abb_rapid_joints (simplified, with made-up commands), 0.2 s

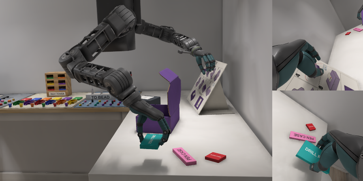R joints -49 32 61 89 82 -58 -46, 168 -730 87, 0 0 -100, 98 -19 0, 53, tips 15 10 125, 21 78 125, 4 78 125, -13 79 122. L joints 73 44 -95 116 49 -20 25, 462 -37 227, 17 -38 -91, -38 83 -42, 29, tips 15 -25 125, 21 -69 125, 4 -68 125, -13 -69 121. Torso joints 514. Base. Camera 176 -1709 422, -6 98 -17, 100 5 -5
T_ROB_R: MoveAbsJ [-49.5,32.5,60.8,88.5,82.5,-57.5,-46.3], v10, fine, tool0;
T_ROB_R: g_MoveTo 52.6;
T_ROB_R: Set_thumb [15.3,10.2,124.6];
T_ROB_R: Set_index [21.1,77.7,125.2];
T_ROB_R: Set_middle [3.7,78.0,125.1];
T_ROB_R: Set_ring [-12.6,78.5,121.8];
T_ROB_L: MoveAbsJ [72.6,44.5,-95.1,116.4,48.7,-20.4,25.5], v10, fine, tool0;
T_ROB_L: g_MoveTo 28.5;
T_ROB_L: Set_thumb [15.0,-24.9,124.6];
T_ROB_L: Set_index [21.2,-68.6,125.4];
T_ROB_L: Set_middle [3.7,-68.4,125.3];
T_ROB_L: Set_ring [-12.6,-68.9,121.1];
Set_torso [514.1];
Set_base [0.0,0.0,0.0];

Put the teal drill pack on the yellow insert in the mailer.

T_ROB_R: MoveAbsJ [-49.0,32.3,61.8,88.9,82.0,-58.8,-46.1], v40, fine, tool0;
T_ROB_R: g_MoveTo 37.8;
T_ROB_R: Set_thumb [15.3,25.6,123.4];
T_ROB_R: Set_index [20.9,68.9,124.2];
T_ROB_R: Set_middle [3.8,72.4,124.1];
T_ROB_R: Set_ring [-12.6,77.1,121.7];
T_ROB_L: g_MoveTo 28.6;
T_ROB_L: Set_thumb [15.0,-25.0,124.6];
T_ROB_L: Set_index [21.2,-68.7,125.4];
T_ROB_L: Set_middle [3.0,-68.2,125.3];
T_ROB_L: Set_ring [-12.6,-68.9,121.0];
Set_base [-0.1,0.0,0.0];
